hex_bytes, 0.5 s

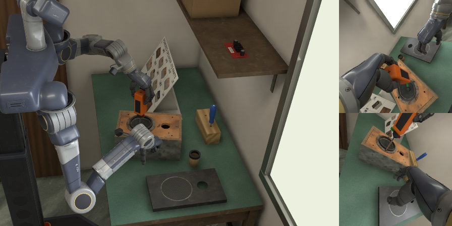R -20 1232 1263, 0 100 0, 31 0 95, 60, tips 15 9 124, 24 84 126, 6 85 126, -10 41 66, -21 40 59. L -58 1096 1460, 0 100 -3, -95 1 31, 34, tips 7 -21 123, 25 -68 125, 7 -72 125, -10 -43 56, -22 -41 51. Base. Camera 1415, 4 62 78, 100 -6 0

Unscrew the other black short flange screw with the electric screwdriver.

8067F97FD8008008005D98008008008008008008008008008008008008008008007FD809861800800800CBD800800800800800800800800800800800800800800800800800800
